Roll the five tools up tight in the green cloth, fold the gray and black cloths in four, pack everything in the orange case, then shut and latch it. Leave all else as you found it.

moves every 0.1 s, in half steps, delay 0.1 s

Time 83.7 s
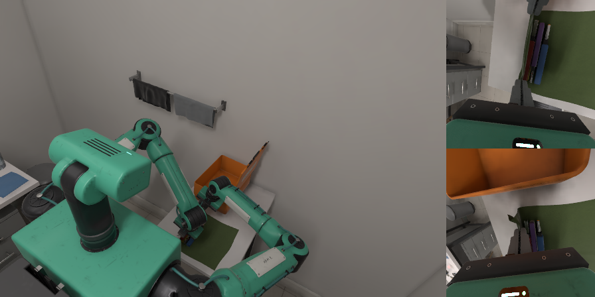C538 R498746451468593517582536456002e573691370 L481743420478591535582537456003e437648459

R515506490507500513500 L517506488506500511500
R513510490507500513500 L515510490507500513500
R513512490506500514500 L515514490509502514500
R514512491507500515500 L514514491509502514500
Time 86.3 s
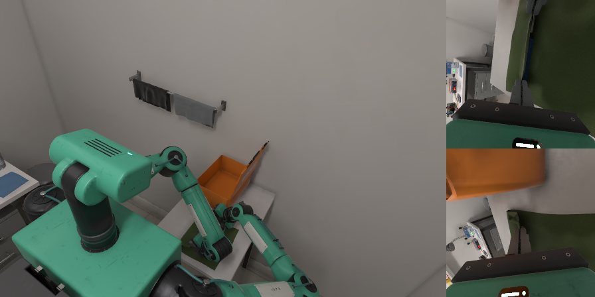C538 R506756447438571533563570466002e579707345 L490755415449570551563570466002e463662439

R501500499501500501500 L500500497
R503500497 L500502497501502501500
R503500497501502501500 L500502497
R501502496501502501500 L503500497501500501500
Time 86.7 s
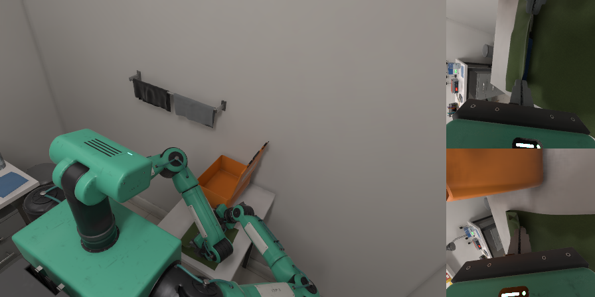C538 R507757446437570534562571467002e579708345 L490755414448569551561571466002e464663438

R501502496501500501500 L503500497
R503502497501500501500 L500502497501500501500
R501504499500500503500 L499506499
R499506499502500504500 L499506499501500501500
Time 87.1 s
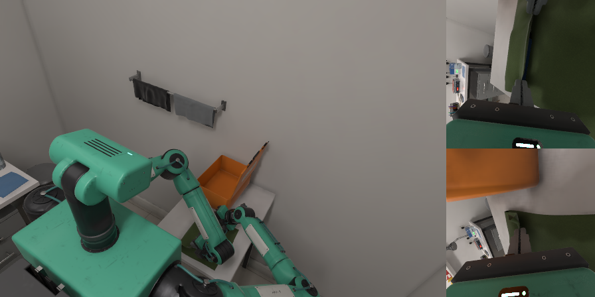C538 R508758446437569535561572467002e580708343 L491756414447567552560573467002e465664437

R499506499 L499506499
R499504499 L499504499501500501500
Re502496504
hold
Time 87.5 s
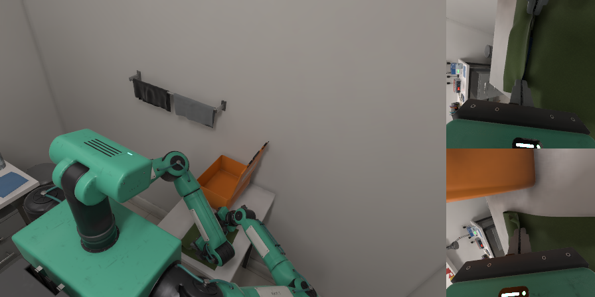C538 R508759446436568535560573467002e579710342 L491757414446566552560574468002e466665436

hold
hold
hold
R497498500500500500514 L499500499500500500514
hold
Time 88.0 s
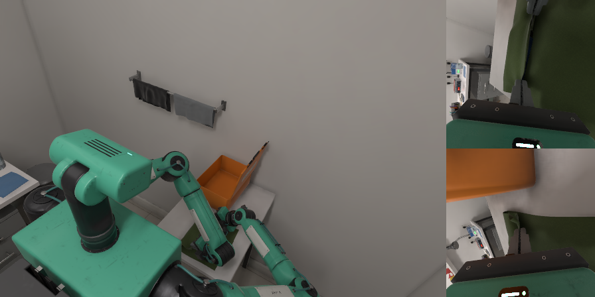C538 R508759446436568535560573467002e580709342 L491757414447566552560574468003e466665435

hold
R497498497 L497498500
hold
hold
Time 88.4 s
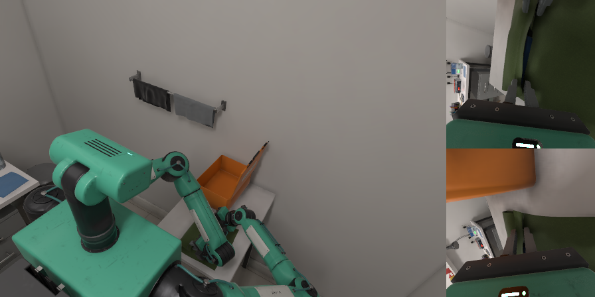C538 R508759446436568535560573467016e580709342 L491757414446566552559574468016e466665435

hold
R503492497 L501494496499500499500
R507488496 L505488491
R508486494500498497500 L507486490
R508488494 L507488490500500497500
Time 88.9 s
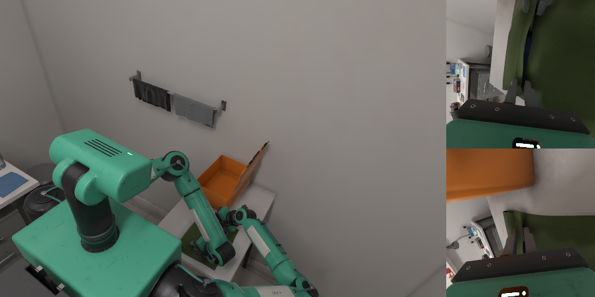C538 R509758445436568535560573467016e580708342 L492756413447567552560573467016e466665435

R508488494500500497500 L507488490
R507486493497500497505 L505486491498500496500
R507482493497500494500 L505482491497500494500
R506480494496500490505 L503480491496500490503
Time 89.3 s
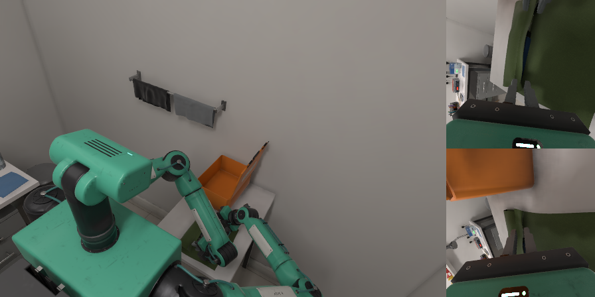C538 R511755444437570534561572467021e582706341 L494754411448568552561572467016e467663435

R504478496494500489500 L503478491494500489500
R504478496494500489504 L503478491494500489503
R504478496494500489500 L503478491494500489500
R506480494496500490500 L503480491494500492500
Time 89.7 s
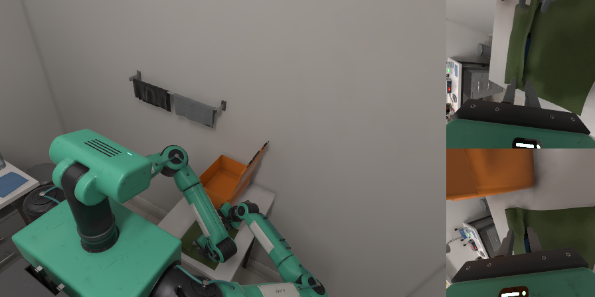C538 R513751443442575531566566464030e584702342 L495749409454574549567565464020e465659437

R503486497497500494500 L501488493497500494500
hold
hold
hold
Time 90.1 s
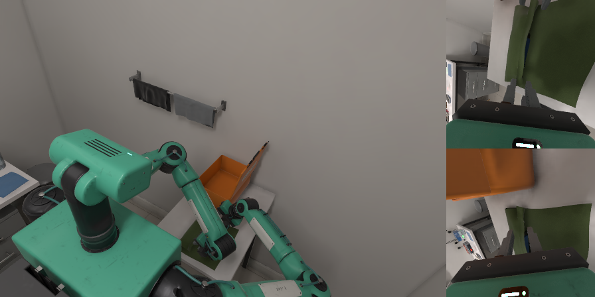C538 R514748443446579529569562463030e584699343 L496747408457577547569561462020e463657439

L497498500
hold
R496498499 L496498502
R494498500
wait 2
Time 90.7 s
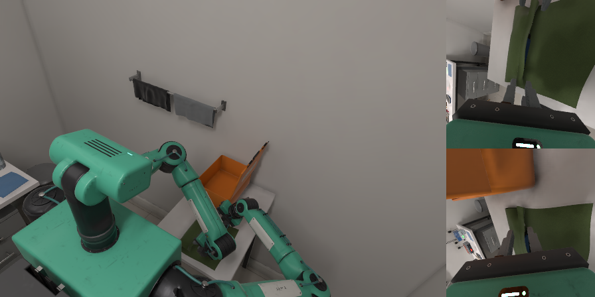C538 R514748443446579529569562463030e584699344 L496747409457577547569561462020e463657439

hold
R496490499498500496504 L489488503496498493503
R493484499497500492507 L479478505491498486506
R490484502496500490500 L473474508490500482500
R490484502494500492503 L473474508491500483504
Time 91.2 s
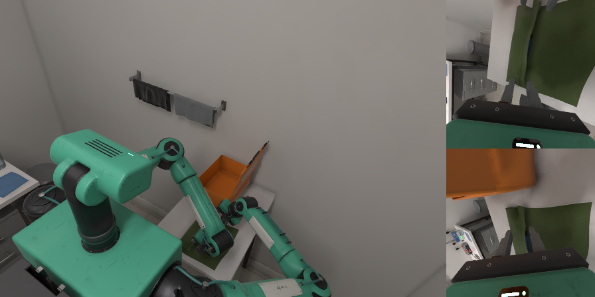C538 R513747443448580528571559462037e584698345 L494744409461581544573556461026e459654443

R492482500494500492500 L476472508491500483500
R492484500496500490504 L478476506490500482503
R487490499496500490500 L471482511487498482500
R483496498494500489503 L464488518485498481503
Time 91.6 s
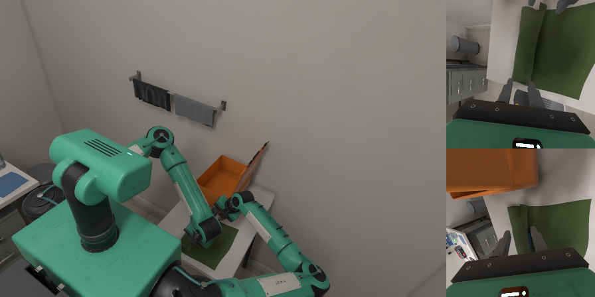C538 R512744443454585525575553460044e584695349 L489739411473588538580543457033e449649452

R483498498493500487500 L461492521484500479500
R483498498491500486503e491482533 L461492521485500478504
R483498498493500485500 L462492519485498478500
R484498496494500486504 L462492519484498479503
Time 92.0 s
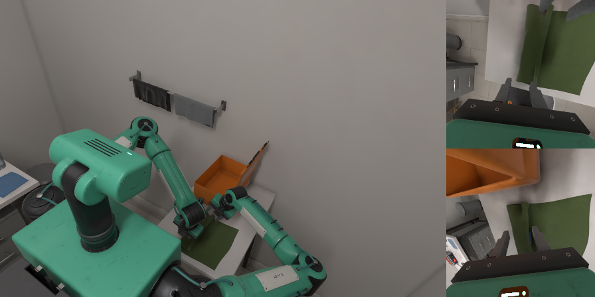C538 R508743443462590520579544457050e582692355 L481737416488595528585524454040e431647462

R484498496493500487500 L462492519484500479500
R484498496493500487503 L464490521485500478503e393500528
R483498498494500486500 L464490521485500478500
R486498497493500485503 L462492519484500479504
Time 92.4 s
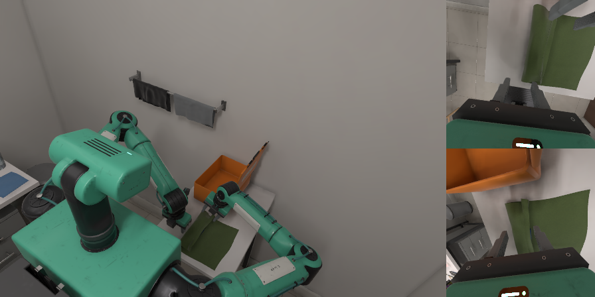C538 R505743442471594516583533455057e580689362 L473735420504599516588504452046e408647470

R484498496491500486500 L464492518484500479500
R486500495493500487500 L465492519485498481500
R484504493494500489500 L469496520487500485500
R483510489496500490504 L475502520487502490504
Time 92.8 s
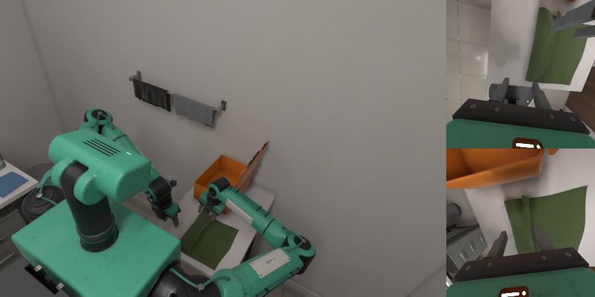C538 R502743442481598510586521454060e576687369 L465734425520598505587485453050e383650472

R481512488496500490500 L479504522489502495500
R481512488496500490500 L479502525490502493500
R484512488496500490500 L478502523490502493500
R483512489496500490503 L476504522489502495504
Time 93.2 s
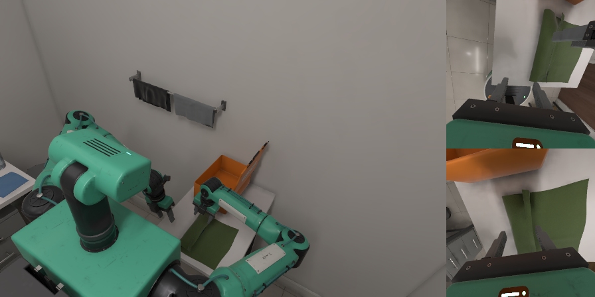C538 R498746440489599506587513453064e572687373 L460734430526596496585475454054e366652470

R481512488496500490500 L478504523489502495500e447500486
R483512486494500492500 L478502523489500495500e452500484
R483512486494500492500 L479502522490500493500
R484510488496500490500 L481504520490502493500
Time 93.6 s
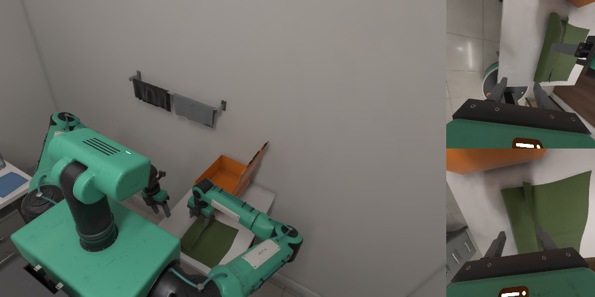C538 R494749438496600502588505453067e568688378 L455735436531594487583467455058e354653466

R490504493 L488500513
R497500497
R503500497500500500500 L503498497
hold
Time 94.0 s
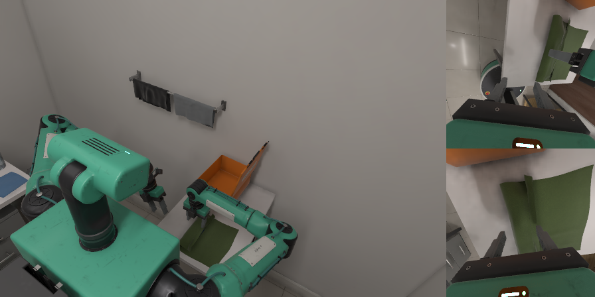C538 R492751436501600500588500453067e566688380 L452736439533593482582462456058e347655464

R500498497
hold
L501498496
L503500494
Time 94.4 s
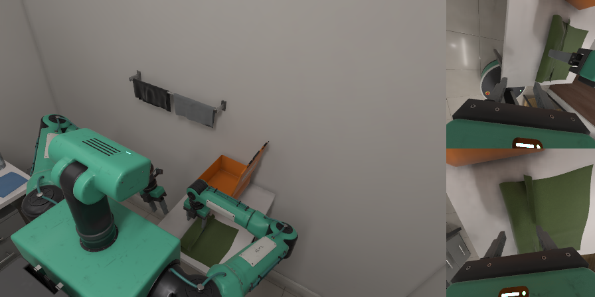C538 R492751436501600500588500453067e565688380 L452736439533593482582462456058e348655464

R503498497
hold
hold
hold
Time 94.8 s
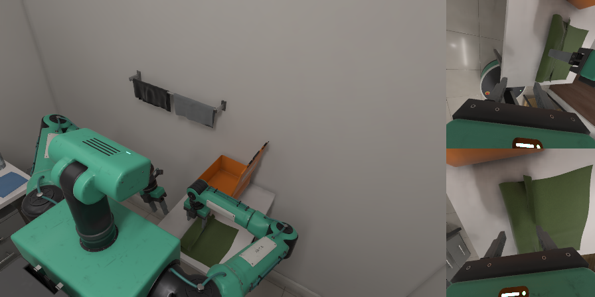C538 R492751436501600500588500453067e566688380 L452736439533593482582462456058e348655464

R500508497
R500518497
R501522499499500501500
R501520499
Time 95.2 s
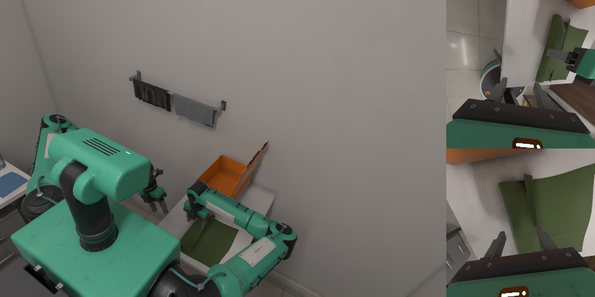C538 R492754436500600500588500453067e565689380 L452736439533593482582462456058e348655464

R503512497
hold
R500498497
Re500494503
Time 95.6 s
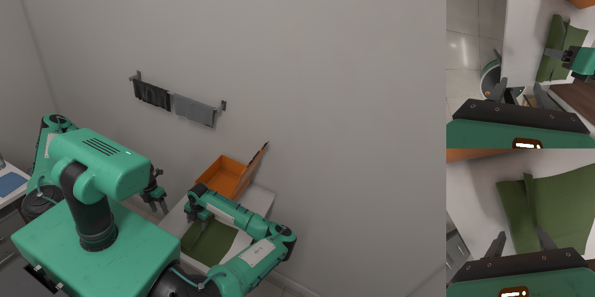C538 R493756436500600499588500453067e565691380 L452736439533593482582462456058e348655464

hold
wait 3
R501498499
R503498497
R503498497
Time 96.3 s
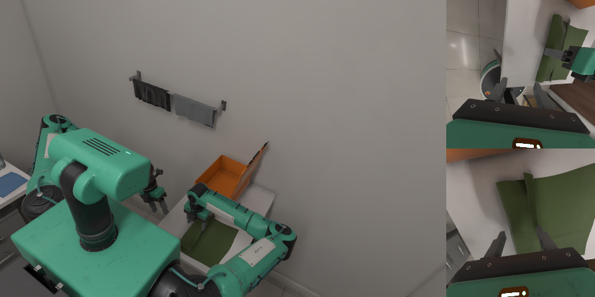C538 R493756436500600499588500453067e565690380 L452736439533593482582462456058e348655464

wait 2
R501500499
R501504499
R500506497
R500506497
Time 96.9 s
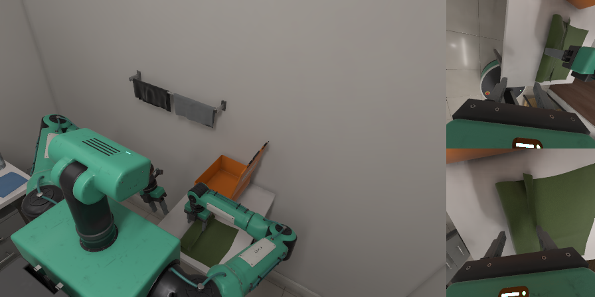C538 R493756436500600499588500453067e565690380 L452736439533593482582462456058e348655464

R500506497
R500506497
R500506497
R501506499
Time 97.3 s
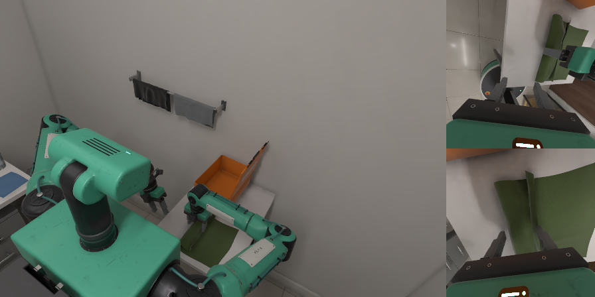C538 R493758436500600499588500453067e565691379 L452736439533593482582462456058e348655464

R501508499
R500498497
hold
hold
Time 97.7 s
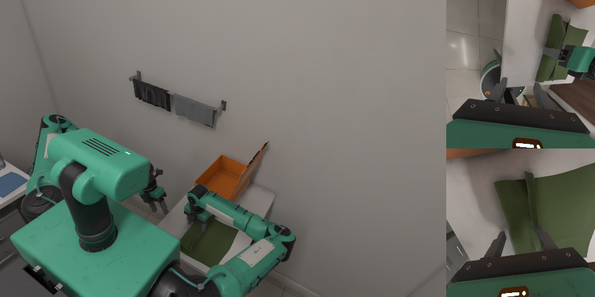C538 R493758436500600499588499453067e565691380 L452736439533593482582462456058e348655464

hold
hold
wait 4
R501498499503502500505
R503498497
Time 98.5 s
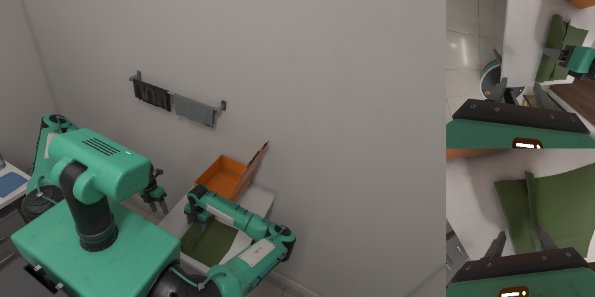C538 R493758436500600499588500453067e565691380 L452736439533593482582462456058e348655464

R503502494
R501504496
R500506497
R501508499
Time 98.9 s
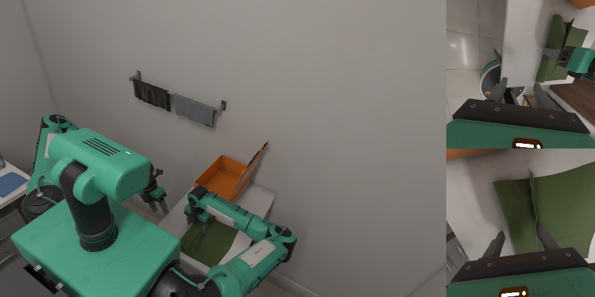C538 R493759436500600501588500452072e565692379 L452736439533593482582462456058e348655464

R501508499
R500506497
R500506497
R501506499
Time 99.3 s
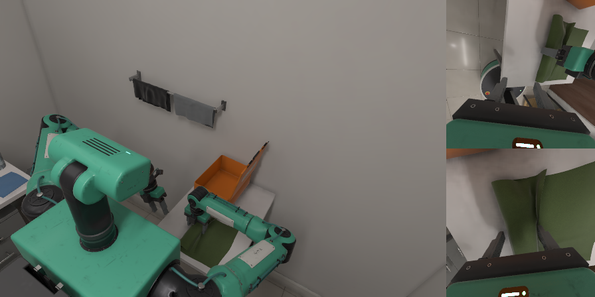C538 R493761436500600500588500452072e565693379 L452736439533593482582462456058e348655464

R501504499
R500502497
hold
hold
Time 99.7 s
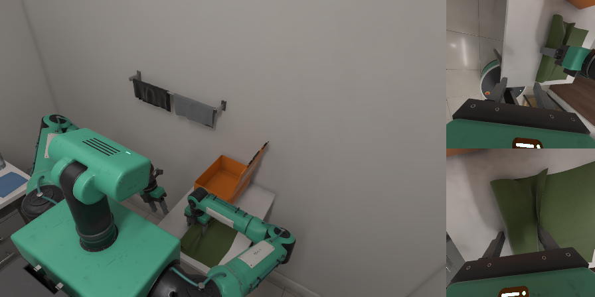C538 R493762436500600500588500452072e565693379 L452736439533593482582462456058e348655464

hold
hold
R503498497501500501493
R504498496
R506498494500500500492
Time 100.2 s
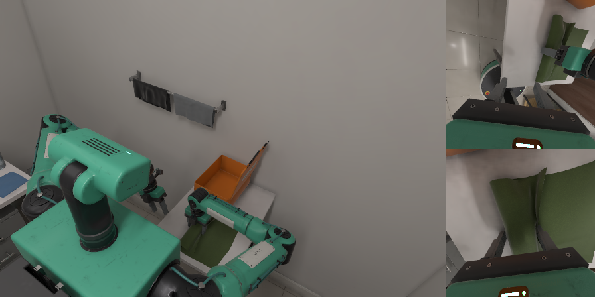C538 R493762436500600501588501452065e565693378 L452736439533593482582462456058e348655464

hold
R503498497
R503498497499498501500
hold
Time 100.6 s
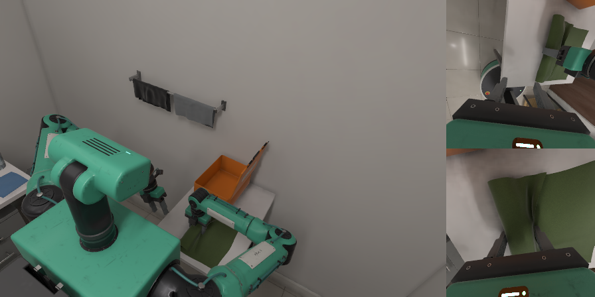C538 R494762435500600501588501452058e566693378 L452736439533593482582462456058e348655464

R501498499500500500500
hold
R500498497500500500496
hold
hold
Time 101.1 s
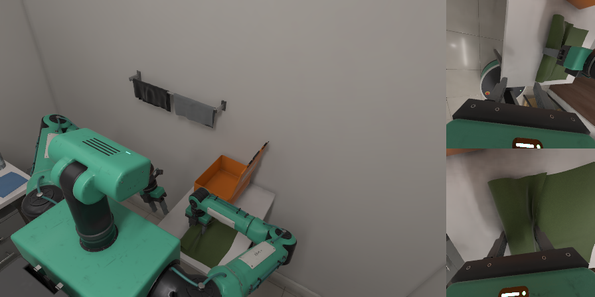C538 R494762436499600500588501453057e566693378 L452736439533593482582462456058e348655464

R500498497500500500496
hold
R501498499500500500496
hold
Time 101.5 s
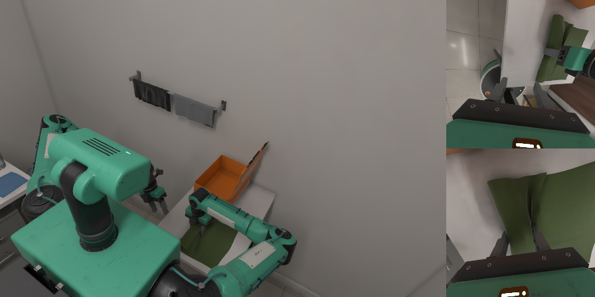C538 R494762435499600500588500453050e566693378 L452736439533593482582462456058e348655464

R500498497501500499496
R500500497
hold
hold
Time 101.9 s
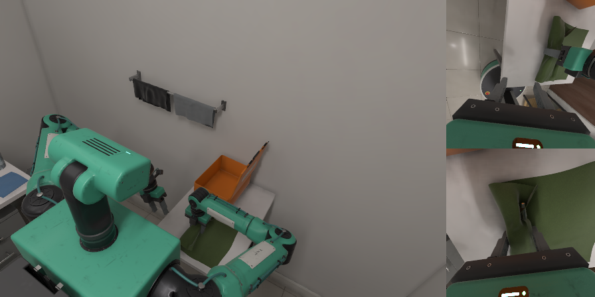C538 R494762436500600500588500453048e565693378 L452736439533593482582462456058e348655464

hold
hold
R500498497500500500496
hold
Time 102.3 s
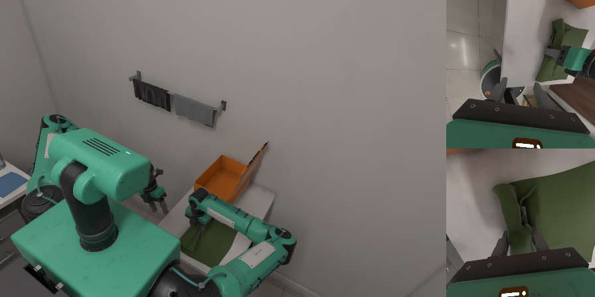C538 R494762436500600500588500453047e565693378 L452736439533593482582462456058e348655464

hold
hold
hold
hold
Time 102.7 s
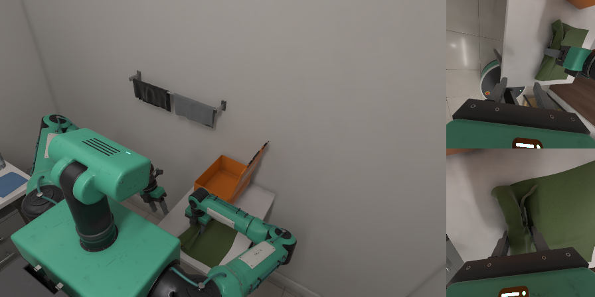C538 R494762435500600500588500453046e565693378 L452736439533593482582462456058e348655464

hold
hold
hold
R501496499503500506500
